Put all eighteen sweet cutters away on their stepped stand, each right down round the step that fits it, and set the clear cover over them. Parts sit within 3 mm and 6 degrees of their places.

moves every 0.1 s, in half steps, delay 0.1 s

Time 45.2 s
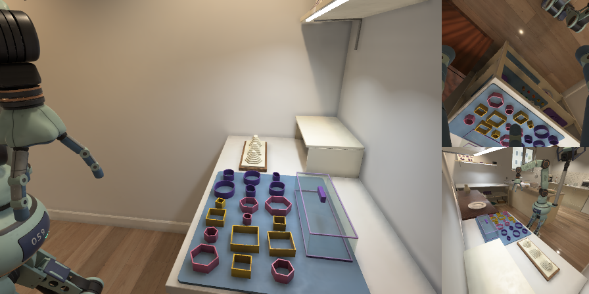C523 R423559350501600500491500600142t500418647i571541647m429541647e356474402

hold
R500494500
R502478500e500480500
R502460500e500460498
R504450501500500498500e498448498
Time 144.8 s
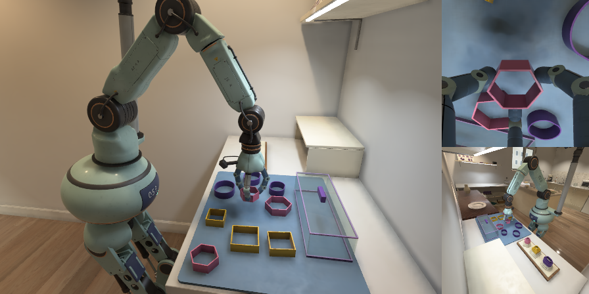C523 R526611431501600500527500596051t500466646i529517646m471516646e473480442

R515468590500496502500i488493496
R518478598500496500500t500509497m512493496
R518484598500496500500i489493496
R520486599502496500500m511494496
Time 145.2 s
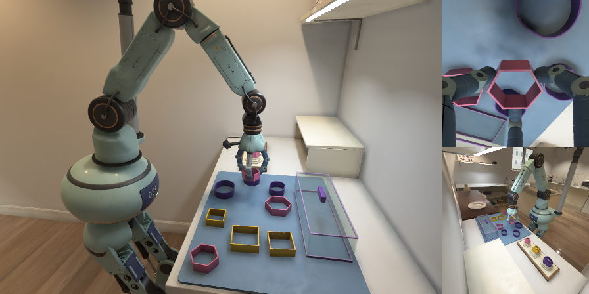C523 R529605452500600499525501597051t500466646i529517646m471516646e471477452

R520486599502496500500i488493496m512493496
R520486599502496500500t500511497i487493495m513493495
R518486598502496500500i486492495m514492495
R517486600502496498500
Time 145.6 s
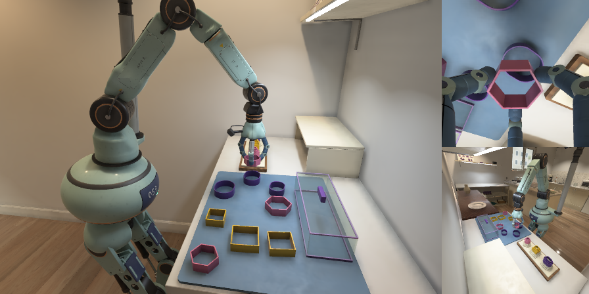C523 R533602474500600500522500598051t500466646i529517646m471516646e472478461

R518486598502496498500
R518486598502496500500
R518488598500496500500
R520494599
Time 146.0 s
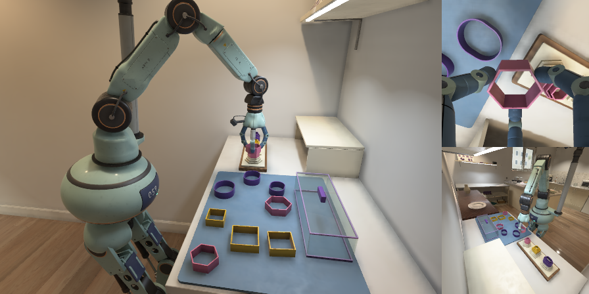C523 R536599495500600500519500598051t500466646i529517646m471516646e473481471

R516508586502498500500
R511528565502498500500
R507538540
R503536517502498498500
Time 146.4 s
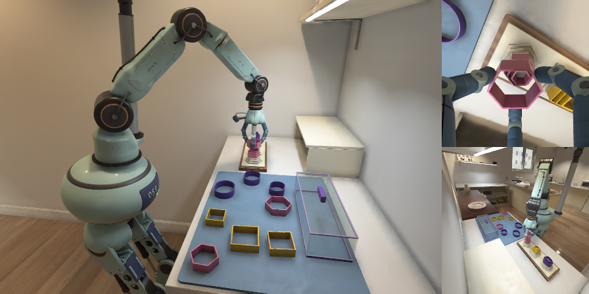C523 R539604510500600500518500598051t500466646i529517646m471516646e477488479

R500524502
R500510498
hold
R500500500
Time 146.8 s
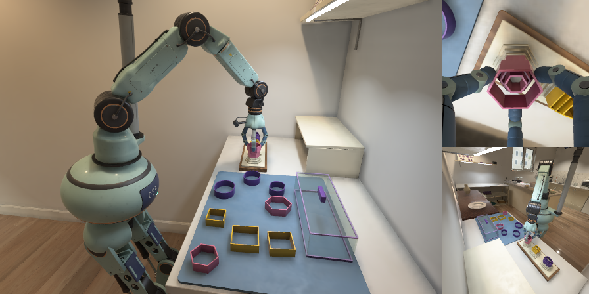C523 R539607511501600501517499599051t500466646i529517646m471516646e478489480

hold
R500502500
R500504500500502502500
R500510502
R500522502
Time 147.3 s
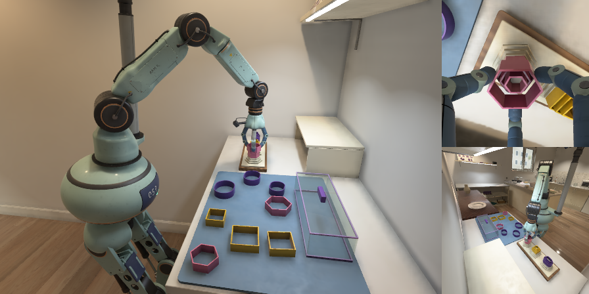C523 R539608511500600501518499598051t500466646i529517646m471516646e479490480

R500532500
R500534498
R500530500
R500522500
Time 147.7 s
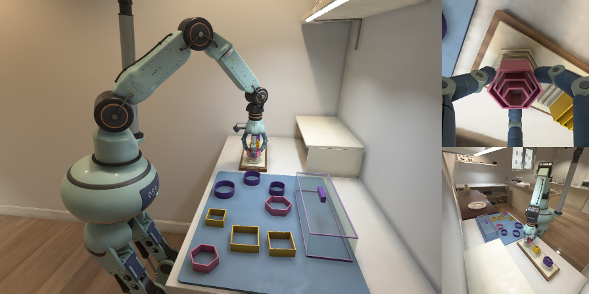C523 R539614511499600501518500598051t500466646i529517646m471516646e481493481

R500514500
hold
hold
hold
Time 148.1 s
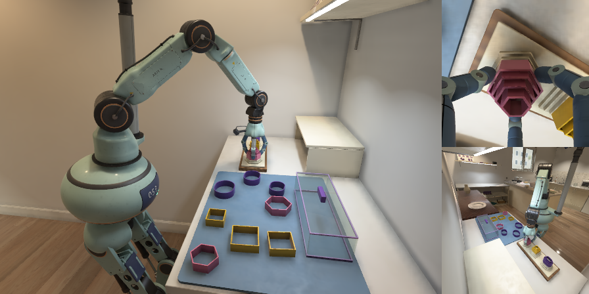C523 R539617511500600501518499598051t500466646i529517646m471516646e482494481

Rt500508498i490495497m510494497
Rt500503499i496498499m503498499
Rt500499500i501500500m499501500
Rt500497500i503501500m497502500
Rt500495500i504502500m496502500
Rt500489500i510506500m490506500
Rt500492500i508505500m492505500
